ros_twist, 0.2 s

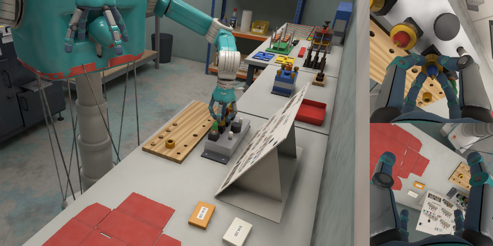R 416 -199 1242, 0 0 -100, 0 100 0, 126, tips 0 -73 123, 72 0 123, 0 72 123, -72 0 123. L 474 245 907, 0 0 -100, 92 38 0, 27, tips 0 21 123, 20 0 123, 0 -19 123, -21 0 122. Base. Camera 1009 -571 1434, -57 65 -50, 73 68 6

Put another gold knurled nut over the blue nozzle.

right_twist: {linear: {x: 0.000, y: 0.000, z: 0.000}, angular: {x: 0.00, y: 0.00, z: 0.00}}
right_gripper: {position: 0.126}
right_thumb: {thumb_x: 0.000, thumb_y: 0.000, thumb_z: 0.000}
right_index: {index_x: 0.000, index_y: 0.000, index_z: 0.000}
right_middle: {middle_x: 0.000, middle_y: 0.000, middle_z: 0.000}
right_ring: {ring_x: 0.000, ring_y: 0.000, ring_z: 0.000}
left_twist: {linear: {x: -0.001, y: 0.003, z: -0.001}, angular: {x: 0.03, y: -0.03, z: -2.26}}
left_gripper: {position: 0.012}
left_thumb: {thumb_x: 0.000, thumb_y: 0.000, thumb_z: 0.000}
left_index: {index_x: 0.000, index_y: 0.000, index_z: 0.000}
left_middle: {middle_x: 0.000, middle_y: 0.000, middle_z: 0.000}
left_ring: {ring_x: 0.000, ring_y: 0.000, ring_z: 0.000}
cmd_vel: {linear: {x: 0.000, y: 0.000}, angular: {z: 0.00}}
